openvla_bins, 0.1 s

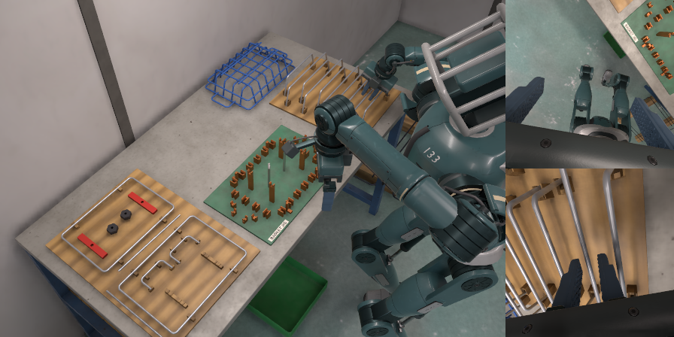R 414 -266 1784, -22 48 85, 77 62 -15, 21. L 159 33 1091, 3 64 77, 3 -77 64, 110. Base. Camera 1290, -3 -64 -77

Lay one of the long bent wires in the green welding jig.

128 128 128 128 128 128 0 128 128 128 128 128 128 255 128 128 128
